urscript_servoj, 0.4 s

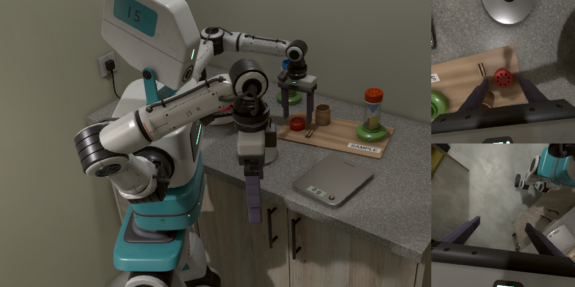R joints 5 138 18 89 141 -108 13, 324 -392 383, 0 0 -100, 0 100 0, 128. L joints 114 75 -117 95 96 -86 79, 431 464 52, -1 0 -100, -87 49 0, 82. Torso joints 386. Base. Camera 386 -1257 1076, -13 83 -54, 99 9 -10
servoj([0.0944, 2.4103, 0.3086, 1.5566, 2.4539, -1.8770, 0.2299]) # right
rq_move(0) # right
servoj([1.9908, 1.3137, -2.0459, 1.6524, 1.6723, -1.5006, 1.3732]) # left
rq_move(92) # left
set_torso([0.386])
set_base([0.000, 0.000, 0.0000])

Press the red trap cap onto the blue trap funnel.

servoj([1.9421, 1.3133, -2.0563, 1.6539, 1.6563, -1.4425, 1.3753]) # left
set_base([0.000, 0.000, 0.0001])
